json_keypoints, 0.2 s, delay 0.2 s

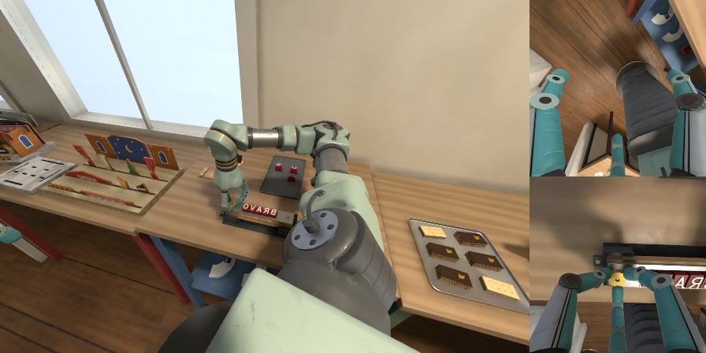R 366 -425 74, 0 0 -100, -96 27 0, 21, tips 0 -18 146, 15 9 146, -17 10 146. L 451 29 318, 0 0 -100, 0 -100 0, 142, tips 0 82 147, 71 -41 147, -71 -41 147. Base. Head -62 39. Camera 65 -78 553, 36 -68 -64, -89 -47 0
{"right": {"points": [366.5, -425.0, 193.7, 386.2, -430.4, 73.7, 346.7, -419.4, 73.7], "thumb": [0.0, -18.3, 146.1], "index": [15.4, 9.0, 146.2], "middle": [-16.8, 9.5, 146.3]}, "left": {"points": [451.6, 29.0, 438.0, 451.4, -51.9, 317.9, 451.3, 110.2, 318.1], "thumb": [0.0, 82.0, 146.6], "index": [71.1, -41.1, 146.5], "middle": [-71.1, -41.0, 146.5]}, "base": [0.0, 0.0, 0.000], "head": [-1.087, 0.686]}

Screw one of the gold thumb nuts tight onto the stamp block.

{"right": {"points": [367.0, -424.8, 194.1, 370.3, -437.5, 74.1, 363.7, -412.2, 74.1], "thumb": [0.0, -12.3, 143.1], "index": [7.3, 4.9, 142.0], "middle": [-8.7, 4.5, 142.2]}, "left": {"points": [451.7, 28.8, 438.0, 451.4, -51.9, 317.8, 451.3, 110.2, 318.2]}, "base": [0.0, 0.1, 0.000]}
